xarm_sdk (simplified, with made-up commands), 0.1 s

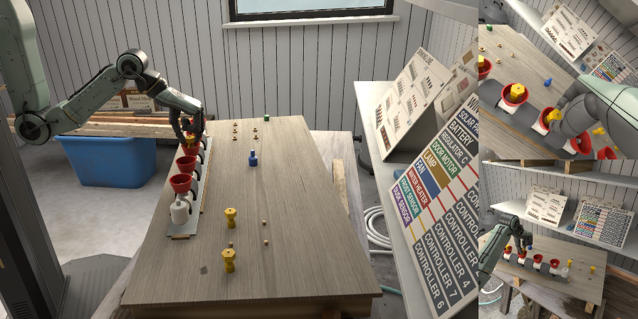R 471 -83 852, 0 0 -100, 98 -22 0, 10, tips 18 34 149, 22 74 151, 8 54 84, -14 50 74. Base. Camera 396 -1098 1264, 19 88 -44, 97 -24 -7
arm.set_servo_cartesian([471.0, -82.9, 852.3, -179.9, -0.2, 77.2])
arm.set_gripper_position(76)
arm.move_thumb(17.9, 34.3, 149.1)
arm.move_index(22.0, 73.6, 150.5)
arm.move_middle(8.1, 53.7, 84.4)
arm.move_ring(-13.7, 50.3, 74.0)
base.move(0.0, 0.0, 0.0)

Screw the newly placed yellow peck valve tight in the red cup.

arm.set_servo_cartesian([471.1, -82.4, 853.1, -179.9, -0.2, 77.2])
arm.set_gripper_position(97)
arm.move_thumb(20.0, 31.3, 149.1)
arm.move_index(21.0, 76.6, 150.5)
arm.move_middle(8.1, 53.6, 83.6)
arm.move_ring(-13.7, 50.3, 73.3)
